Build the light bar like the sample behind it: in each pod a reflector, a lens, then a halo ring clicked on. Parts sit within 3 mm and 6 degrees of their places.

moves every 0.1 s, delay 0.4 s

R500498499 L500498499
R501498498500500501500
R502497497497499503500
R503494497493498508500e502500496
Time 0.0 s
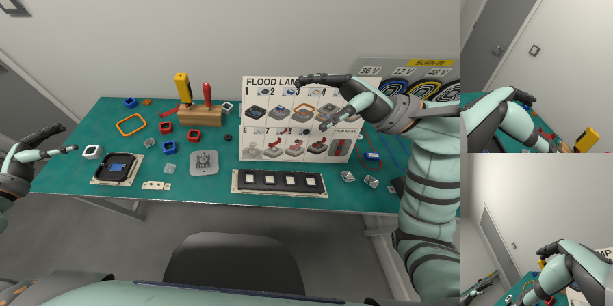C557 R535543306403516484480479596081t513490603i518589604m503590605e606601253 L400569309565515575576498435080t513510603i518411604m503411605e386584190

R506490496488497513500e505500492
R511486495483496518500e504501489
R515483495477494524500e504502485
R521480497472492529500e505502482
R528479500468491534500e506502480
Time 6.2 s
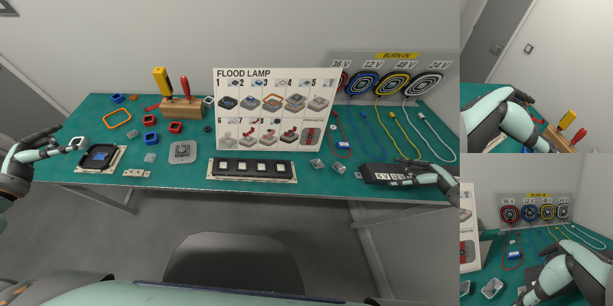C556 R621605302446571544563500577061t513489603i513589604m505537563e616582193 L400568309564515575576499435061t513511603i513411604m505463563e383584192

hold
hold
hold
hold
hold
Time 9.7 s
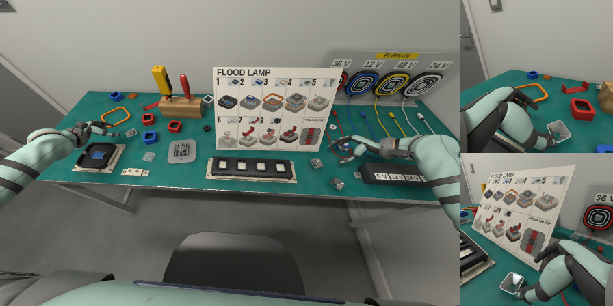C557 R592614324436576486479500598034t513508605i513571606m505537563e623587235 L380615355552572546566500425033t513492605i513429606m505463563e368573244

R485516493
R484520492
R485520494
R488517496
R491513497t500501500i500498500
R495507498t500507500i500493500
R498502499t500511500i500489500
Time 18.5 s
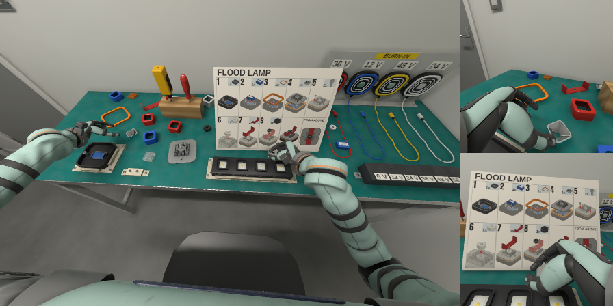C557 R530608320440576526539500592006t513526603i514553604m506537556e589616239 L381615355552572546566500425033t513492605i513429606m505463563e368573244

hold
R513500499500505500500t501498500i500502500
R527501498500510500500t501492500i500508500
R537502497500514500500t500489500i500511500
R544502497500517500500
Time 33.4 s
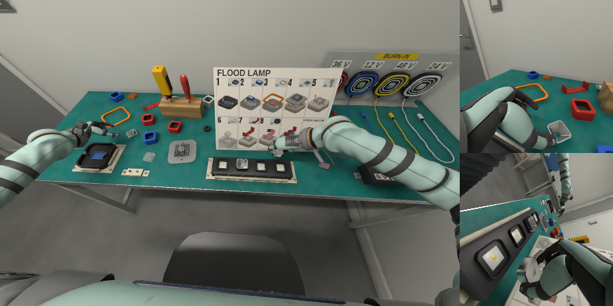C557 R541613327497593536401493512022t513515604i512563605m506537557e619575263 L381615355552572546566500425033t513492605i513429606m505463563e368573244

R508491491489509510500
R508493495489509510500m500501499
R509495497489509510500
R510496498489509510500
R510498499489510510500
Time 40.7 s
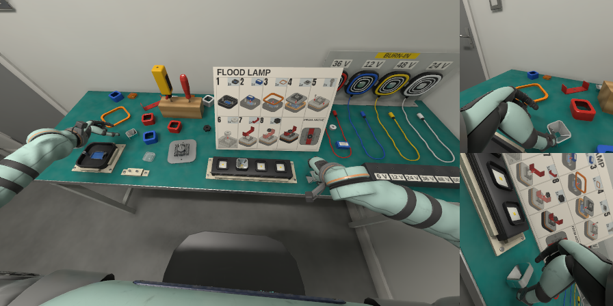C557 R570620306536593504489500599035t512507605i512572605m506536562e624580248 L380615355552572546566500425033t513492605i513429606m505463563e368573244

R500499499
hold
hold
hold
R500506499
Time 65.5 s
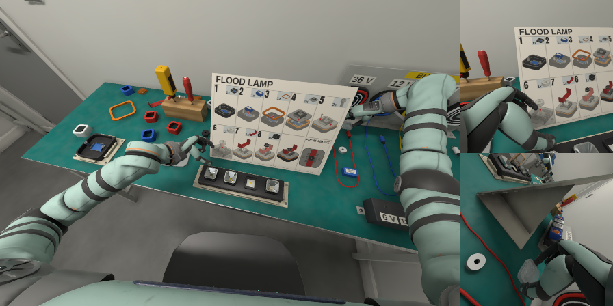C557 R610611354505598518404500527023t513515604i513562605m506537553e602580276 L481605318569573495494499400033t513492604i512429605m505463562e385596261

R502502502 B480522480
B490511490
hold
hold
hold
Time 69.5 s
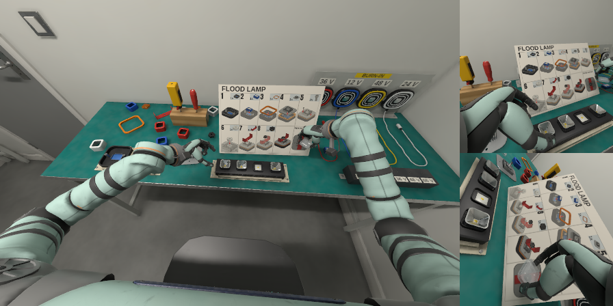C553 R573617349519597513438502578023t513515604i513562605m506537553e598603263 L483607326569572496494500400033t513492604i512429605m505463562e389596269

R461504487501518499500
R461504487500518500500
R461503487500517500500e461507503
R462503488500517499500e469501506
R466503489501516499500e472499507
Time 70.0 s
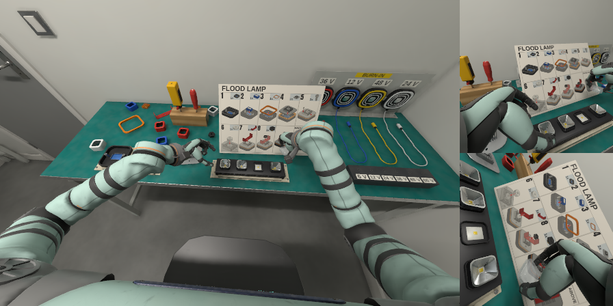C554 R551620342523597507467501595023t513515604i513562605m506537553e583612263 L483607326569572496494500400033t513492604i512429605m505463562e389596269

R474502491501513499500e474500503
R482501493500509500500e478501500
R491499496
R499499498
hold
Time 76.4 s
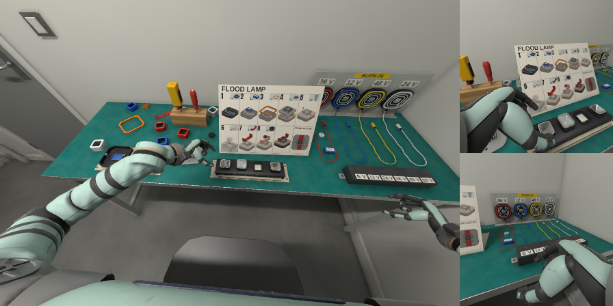C553 R622619289451572548570500571034t513508604i513571606m506537562e601594182 L483607327569572496494500400033t513492604i512429605m505463562e389596270

R498498500
hold
hold
hold
B503501500
B511505500
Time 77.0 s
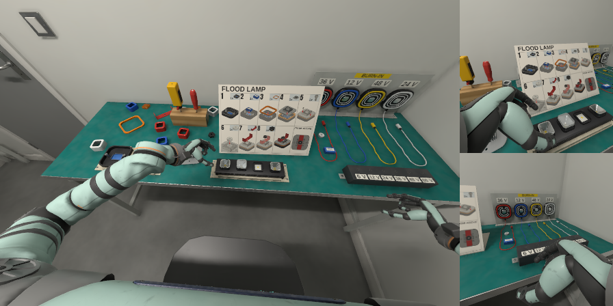C553 R621619289451572548570500571034t513508604i513571606m506537562e601594182 L483607327569572496494500400033t513492604i512429605m505463562e389596270

B522511500
R498499504500500500500 B533517500
B542521500
B549524500
B554527500
B555528500
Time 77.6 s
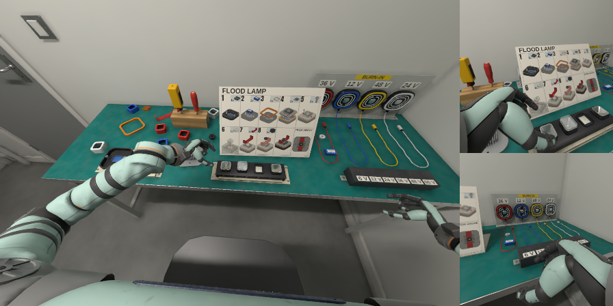C553 R621619290451572549570500571034t513508604i513571606m506537562e600594185 L483606328569573496494500400033t513492604i512429605m505463562e388596273

B554527500
B550524500
B544521500
B536518500
B526513500
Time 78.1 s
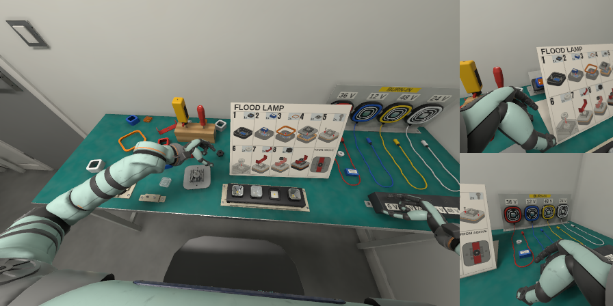C553 R622619289451572549570500571034t513508604i513571606m506537562e601594182 L483607327569572496494499400033t513492604i512429605m505463562e389596270

B514507500
hold
hold
hold
hold
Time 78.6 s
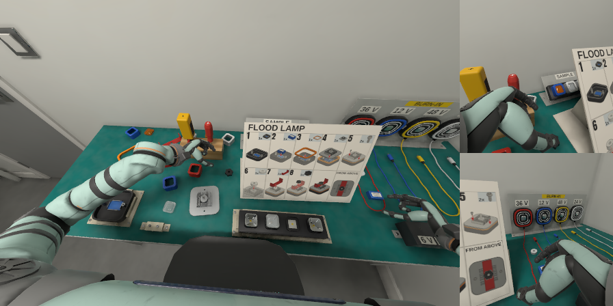C554 R622619288451572548570500571034t513508604i513571606m506537562e601594180 L483607326569572495494499400033t513492604i512429605m505463562e389596268

hold
hold
hold
hold
hold
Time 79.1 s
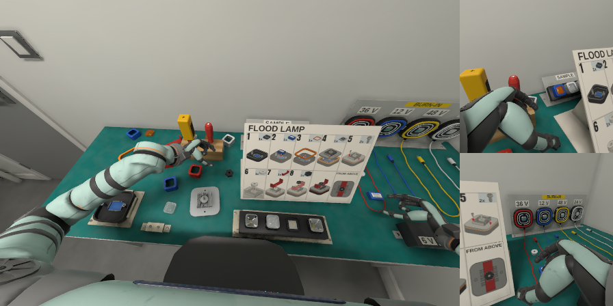C553 R621619289451572549570500571034t513508604i513571606m506537562e601594183 L483607327569573496494500400033t513492604i512429605m505463562e388596271

hold
L486501502
L471504505
L458506507
L451507509500500499500
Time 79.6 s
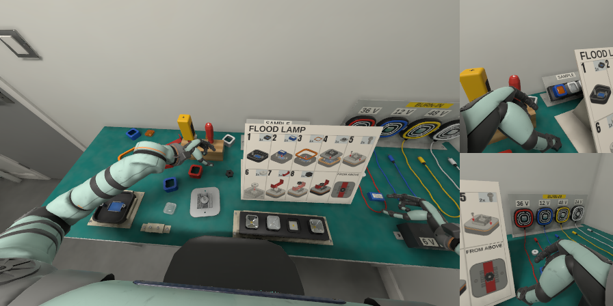C553 R622619289451572549570500571034t513508604i513571606m506537562e601594182 L483607327569572496494500400033t513492604i512429605m505463562e389596270

L450507511
L452506515
L455505523
L460504530e495483506
L468502538501501500500e503496515
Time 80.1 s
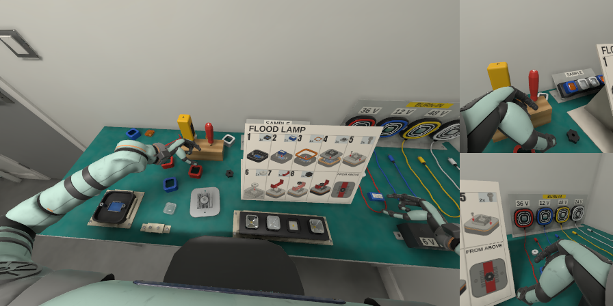C553 R622619289451572549570500571034t513508604i513571606m506537562e601594182 L466610330569572495494499400033t513492604i512429605m505463562e378587262

L475501544501502500500e511506524
L482501547500503501500e519513532
L488502548500503501500
L493508546501502500500
L498516544501500500500
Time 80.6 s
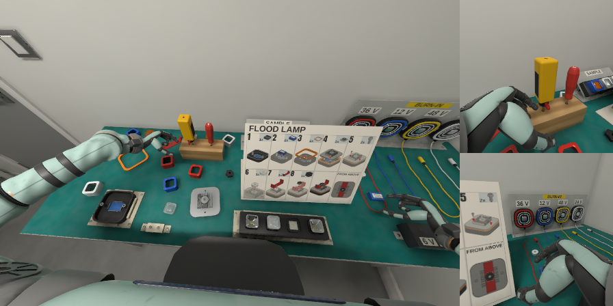C553 R622619289451572549570500571034t513508604i513571606m506537562e601594182 L443613345570571495493500400033t513492604i512429605m505463562e372575262

L503524540500497500500
L507529535500496501500
L507526527501496501500
L506519518501497501500
L504509509
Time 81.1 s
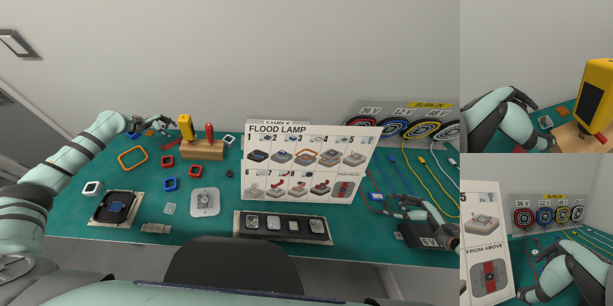C553 R622619289451572549570500571034t513508604i513571606m506537562e601594182 L437617371570571492489500401033t513492604i512429605m505463562e386583280

L502502502500499501500
hold
hold
hold
hold
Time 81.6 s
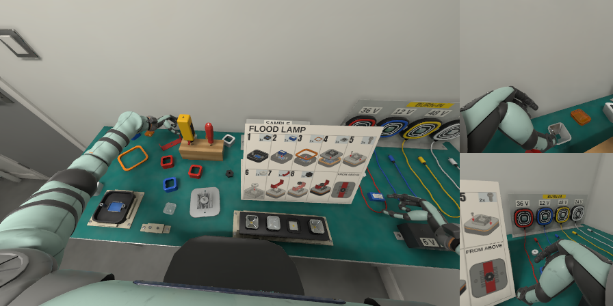C553 R622619289451572549570500571034t513508604i513571606m506537562e601594182 L439629384570571496494500400033t513492604i512429605m505463562e400588291

L501499499
hold
hold
hold
L506506499500502500500
L511514498500504500500
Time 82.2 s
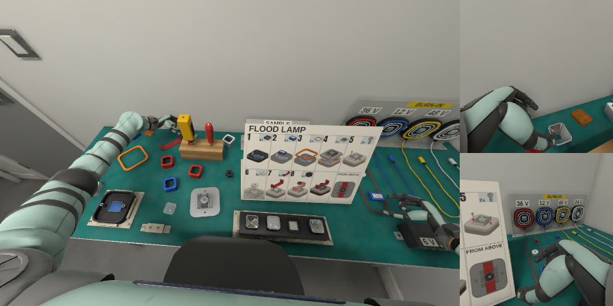C553 R622619289451572549570500571034t513508604i513571606m506537562e601594182 L440630384570571496495500400033t513492604i512429605m505463562e401588291

L513518498500505500500
L515518499500504500500
L514516499
L511515498
L509512497
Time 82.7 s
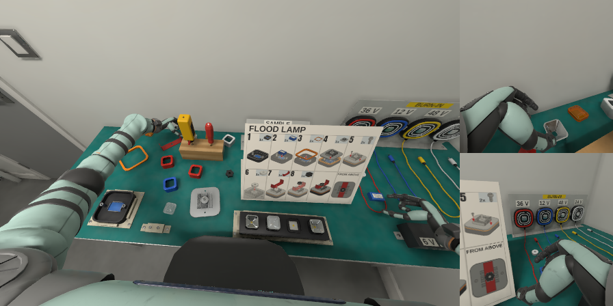C553 R622619289451572549570500571034t513508604i513571606m506537562e601594182 L443634384570571493491500400033t513492604i512429605m505463562e404589292

L507508498t499496500i500503500
L504505498t499491500i500508500
L501501499t500498500i500503500
L500499499t501494500i501505500m500500499
Lt500499500i500502500m499500500
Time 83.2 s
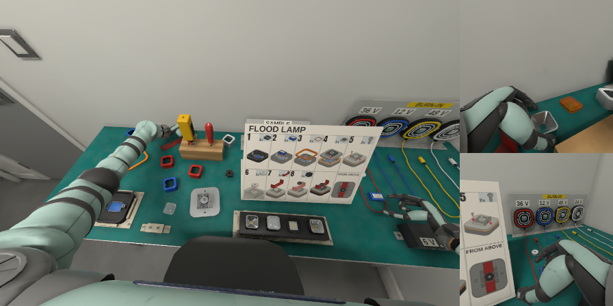C553 R622619289451572549570500571034t513508604i513571606m506537562e601594182 L449643383570571492488500401033t513492604i512429605m505463562e411592294

Lt500496500i500505500m499500500
Lt500499500i500501500m500500501
Lt501494499i501506499m500500499
Lt501489498i501511498m501500497
Lt501487498i501513498
Li501513498m500500497
L499498499t500486497i501514497m500500497
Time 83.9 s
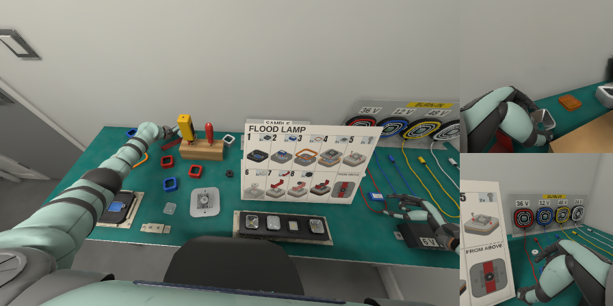C553 R622619289451572549570500571034t513508604i513571606m506537562e601594182 L450644383570571492488500401024t513486604i513436606m505464562e413593294

hold
Lm500500497
hold
L500491499
L500479499t501486498m500500498
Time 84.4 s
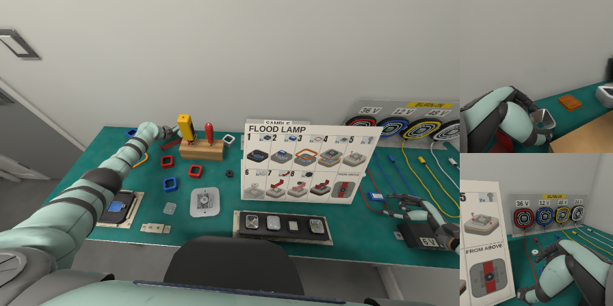C553 R622619289451572549570500571034t513508604i513571606m506537562e601594182 L450644383570571492488500401022t513485604i513437605m505463558e412593294

L497468498
L493459495500501500500
L488455492m500499499e470482493
L483454489500501500500
L482457484500502499500
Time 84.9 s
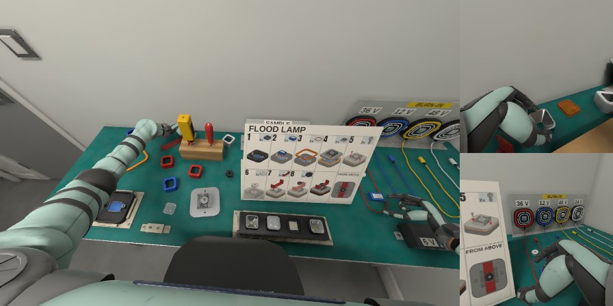C553 R622619289451572549570500571034t513508604i513571606m506537562e601594182 L450638383569571492488500401022t512485604i512437605m505463555e410592293

L483462478
L486469471
L489477463
L493485457
L496490453500501500500
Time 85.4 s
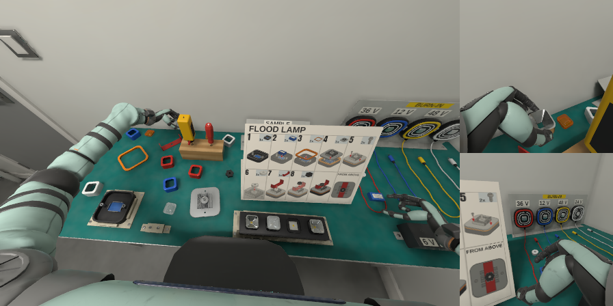C553 R622619289451572549570500571034t513508604i513571606m506537562e601594182 L443615377569572491487500401022t512485604i512438605m505462553e393583288

L501494453
L509497455500502499500
L517499460500504499500
L524500465499505499500
L532502469499506500500
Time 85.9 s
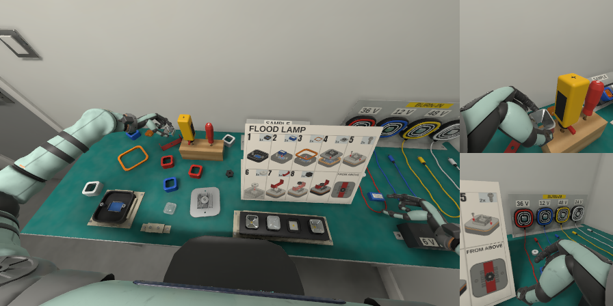C553 R622619289451572549570500571034t513508604i513571606m506537562e601594182 L438606356569572491487500401022t512485604i512438605m505462553e377576271

L539504472500507500500
L543505474500507499500
L544505475500507499500
L543506475500507500500
L543506475499506500500
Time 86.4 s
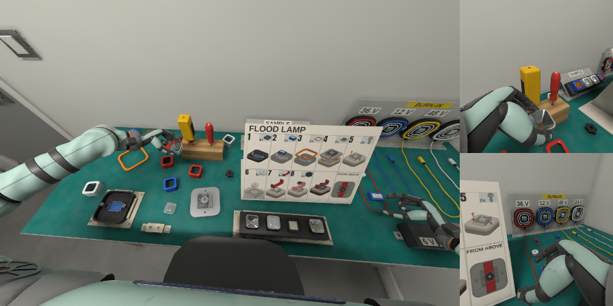C553 R622619289451572549570500571034t513508604i513571606m506537562e601594182 L451607335568572485479500402022t512485604i512438605m505462553e371572261

L543506474499504500500
L543507473500502500500
L542508472e529540500
L541508472500499500500
L541508472500497500500
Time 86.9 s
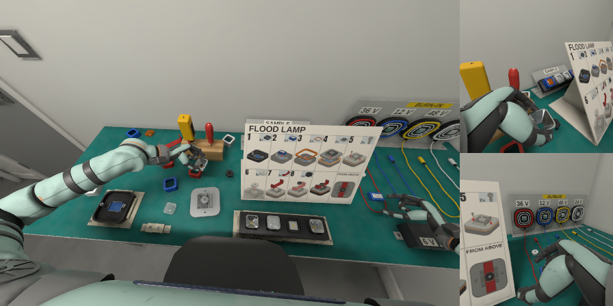C553 R622619289451572549570500571034t513508604i513571606m506537562e601594182 L475611321566571477468500405022t512485604i512438605m505462553e377582266

L540509470500496500500
L540509470500494500500
L539510470500493500500
L539510469500493500500
L539510469500492500500
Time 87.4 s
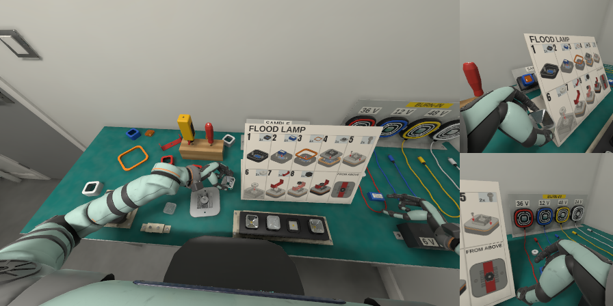C553 R622619289451572549570500571034t513508604i513571606m506537562e601594182 L499616306566572478469500405022t512485604i512438605m505462553e394603266

L539511470500492500500
L538510470501492500500
L533508474501493500500e535507470
L524505480500495500500e525503481
L514503488500497499500
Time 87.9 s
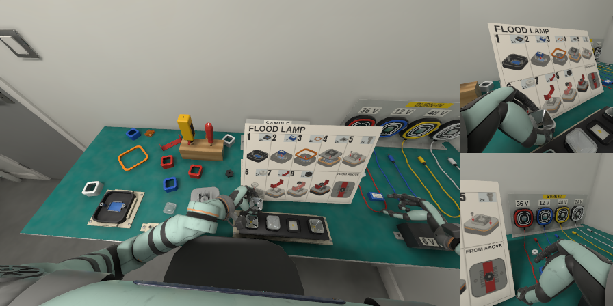C553 R622619289451572549570500571034t513508604i513571606m506537562e601594182 L521623290569571488483499401022t512485604i512438605m505462553e420621251

L505501496
hold
hold
hold
hold
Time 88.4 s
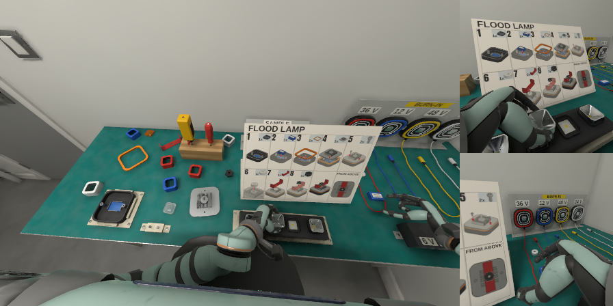C553 R621619289451572549570500571034t513508604i513571606m506537562e600594183 L535626279570571495493500400022t512485604i512438605m505462553e437625237

hold
L498500501
hold
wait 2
L512501499
L525503498
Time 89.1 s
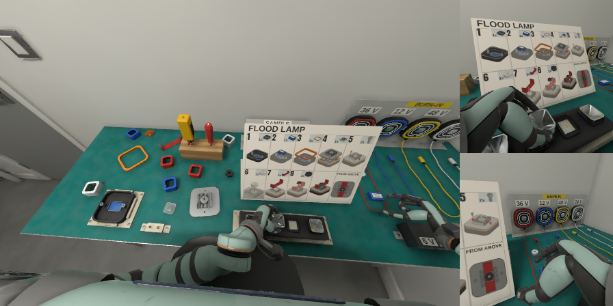C553 R621619289451572549570500571034t513508604i513571606m506537562e601594182 L535627279570571495493500400022t512485604i512438605m505462553e436625237

L531503497499501501500t500486497m500500499e528498505
L531503497e525497514
L522506499e513498519
L510510500e502499520
L503509500e497499516
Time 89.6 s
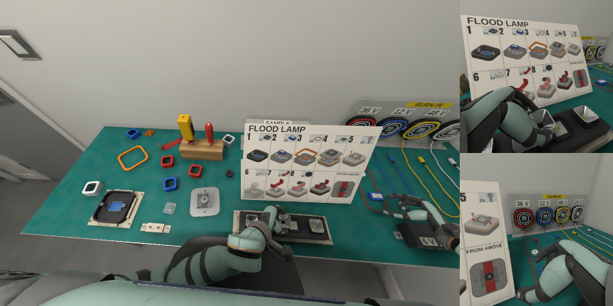C553 R621619289451572549570500571034t513508604i513571606m506537562e601594182 L542628279570571495493500400022t512485604i512438605m505462553e442625237

L500508500e496499511
L499507500e496499507
L499506499e497500503
L499503500e498500501
Le499501500
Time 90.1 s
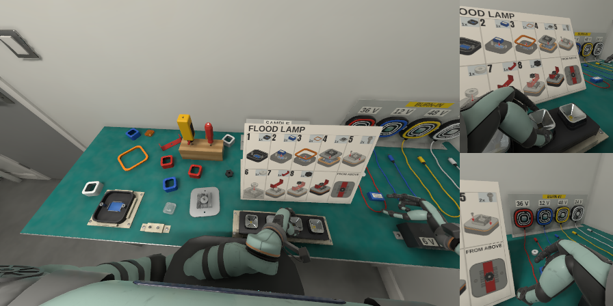C553 R621619289451572549570500571034t513508604i513571606m506537562e600594182 L551632278569572494492499400022t512485604i512438605m505462552e448624246

hold
hold
Lt500489498i502510498
L499499500t500496500i501503500
Lt500501500i500499500
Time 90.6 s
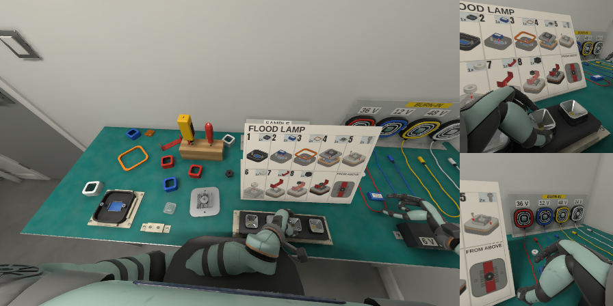C553 R621619289451572549570500571034t513508604i513571606m506537562e601594183 L551635278570571494492499400022t512485604i512438605m505462552e447624248

Lt500501500i499499500
L500498500t500502500i499498500
L499496500t500502500i500498500
L494491500t500506500i500494500m500500502
L489484500i500494500m500501505
L485476501t500504500m500501507
L483472501m500501506e496500498
L487476501m500500505
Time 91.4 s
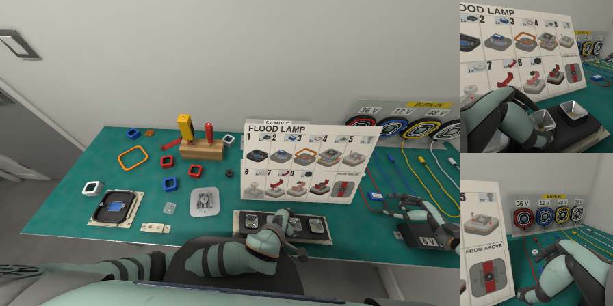C553 R621619289451572549570500571034t513508604i513571606m506537562e600594182 L550634278569572494492499400027t513488604i512435605m505462552e447624248

L493482501
L497490500
Lm500500501
hold
hold
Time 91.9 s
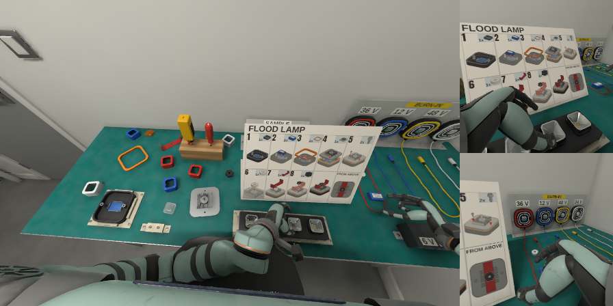C553 R621619289451572549570500571034t513508604i513571606m506537562e601594182 L544622279570572494492499400033t512493604i512429605m505464561e445624246

B496501500
B485505500
B471509500
B459512500
B451514500
B450515500
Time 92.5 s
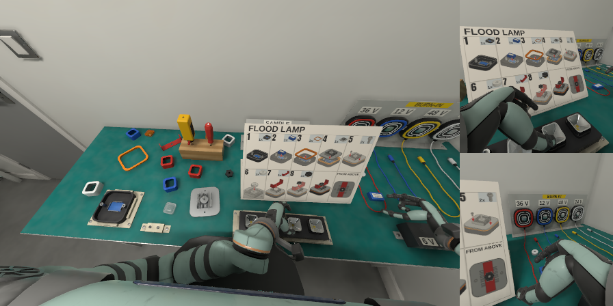C553 R621619289451572549570500571034t513508604i513571606m506537562e600594182 L543621279569572494492499400034t512493604i512429605m505464562e445624245

L500499501 B456513500
B467510500
B482506500
hold
hold
